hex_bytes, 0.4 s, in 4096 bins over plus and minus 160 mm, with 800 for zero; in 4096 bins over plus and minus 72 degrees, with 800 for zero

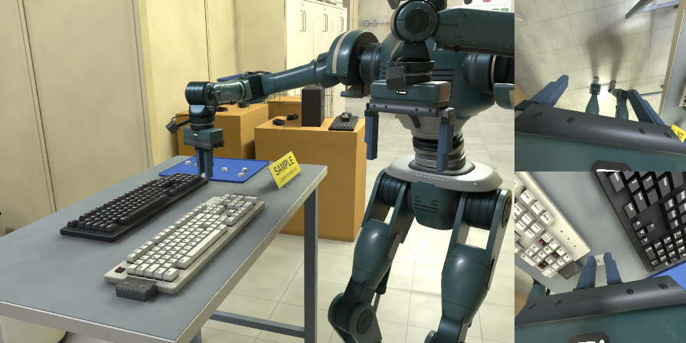R -148 339 1188, 1 100 0, -73 1 68, 17. L 233 191 725, 0 100 0, -72 0 70, 110. Base. Camera 419, -1 28 96, 100 3 0

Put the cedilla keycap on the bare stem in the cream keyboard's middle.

BD93598287FF808B76E11800800800800800800000800800800
